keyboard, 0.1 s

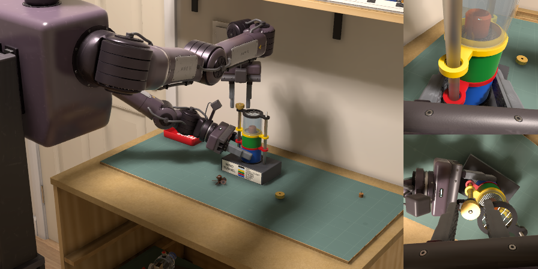R 111 694 1798, 0 100 0, 100 0 -6, 34. L 144 831 1768, 89 31 -32, -34 0 -94, 54. Base. Camera 910, 0 40 92, 100 0 0

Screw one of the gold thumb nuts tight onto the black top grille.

R> x19 L> x10
